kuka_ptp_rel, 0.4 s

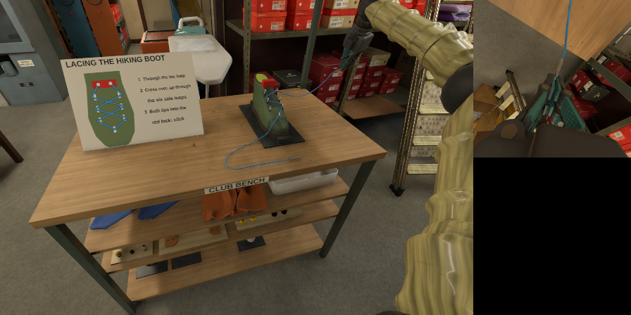R joints 118 57 67 46 -85 -80 -111, 880 -821 177, 33 -17 -93, 94 16 31, 2. Torso joints 411. Camera 130 -35 471, 72 -27 -64, -36 -93 0

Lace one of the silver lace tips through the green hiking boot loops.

PTP_REL {A1 -3.61, A2 -1.27, A3 -2.16, A4 4.06, A5 -1.01, A6 -4.09, A7 4.91}
GRIP(0.0)
SET_torso({t1 1.2})
